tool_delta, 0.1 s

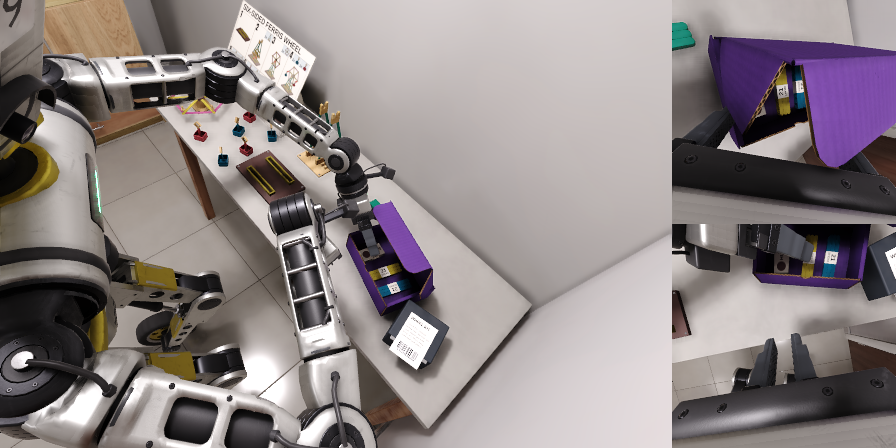R 38 611 329, 26 94 22, 65 0 -76, 19. L 157 678 417, 42 80 -44, -1 -47 -88, 106. Base. Camera 783, 9 83 55, 99 -11 0

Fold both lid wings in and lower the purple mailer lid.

R501501500500500500500 L497502497500499499501 B500500500
